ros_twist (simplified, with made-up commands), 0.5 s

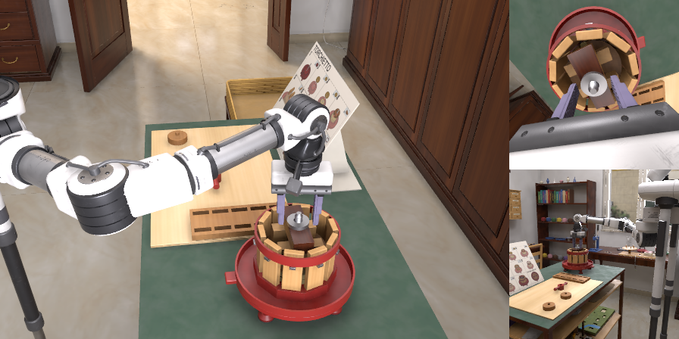R 819 -89 193, 1 0 -100, -100 7 -1, 56. Base. Camera 679 -900 858, 5 83 -56, 100 -5 2

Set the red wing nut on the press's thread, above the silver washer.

twist: {linear: {x: -0.039, y: 0.093, z: 0.063}, angular: {x: 0.00, y: 0.00, z: 0.04}}
gripper: {position: 0.053}
cmd_vel: {linear: {x: 0.000, y: 0.000}, angular: {z: 0.000}}
